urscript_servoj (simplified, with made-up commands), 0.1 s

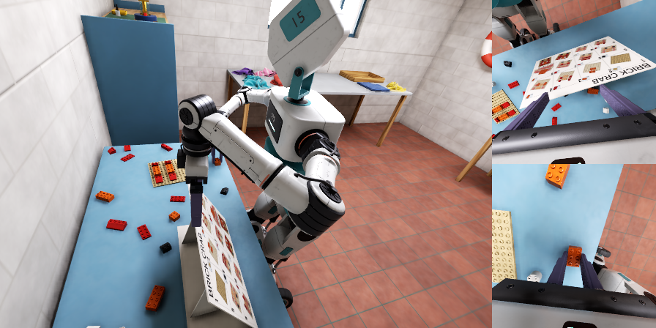R joints 51 64 -71 127 -113 87 136, 331 -260 783, -1 0 -100, -97 -25 1, 30. L joints 114 63 -89 101 -74 109 -139, 420 339 1070, 0 0 -100, 0 100 0, 128. Torso joints 333. Base. Camera 407 799 1533, -18 -80 -58, -98 14 12
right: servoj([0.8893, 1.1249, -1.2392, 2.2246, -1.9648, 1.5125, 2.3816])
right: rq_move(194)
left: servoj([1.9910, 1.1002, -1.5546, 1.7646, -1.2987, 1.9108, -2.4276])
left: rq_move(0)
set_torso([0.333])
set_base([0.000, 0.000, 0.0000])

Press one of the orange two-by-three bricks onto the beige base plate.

right: servoj([0.9611, 1.1205, -1.2347, 2.2380, -1.9018, 1.5570, 2.3639])
right: rq_move(255)
left: servoj([1.9899, 1.1005, -1.5553, 1.7645, -1.2995, 1.9095, -2.4282])
set_base([0.000, 0.000, 0.0002])
